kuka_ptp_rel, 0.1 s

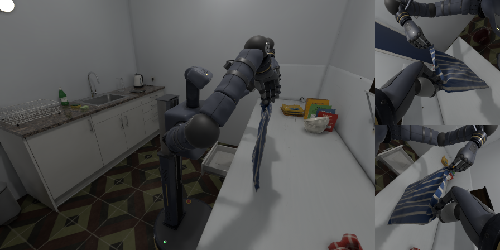R joints 130 40 -71 93 126 -87 -23, 406 -98 1336, 31 0 -95, 4 100 1, 0, tips 13 40 124, 20 45 124, 5 51 126, -12 47 122, -28 49 109. L joints 121 41 -57 90 122 -98 -23, 406 144 1349, 31 0 -95, -4 100 -1, 0, tips 15 -42 124, 22 -53 126, 3 -46 125, -12 -47 122, -28 -49 109. Torso joints 651. Base. Camera 417 -806 1525, -41 82 -41, 90 44 -1

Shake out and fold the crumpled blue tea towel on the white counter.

; hold
